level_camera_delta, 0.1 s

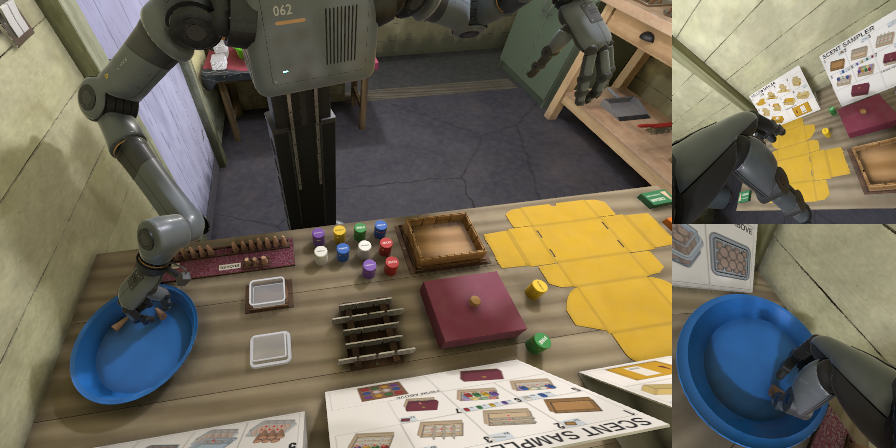R -413 691 297, 1 100 1, -82 2 -57, 8, tips 16 29 124, 25 64 125, 6 44 75, -13 40 66. L 442 325 615, 1 100 -1, -50 1 86, 96, tips 17 13 122, 29 -106 123, 6 -107 125, -18 -107 121. Base. Camera 1551, 0 78 62, 100 1 0

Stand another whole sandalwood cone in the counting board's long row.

R500506500500500500499t500500500i500500500m500500500r500500499 L500500500 B500500500
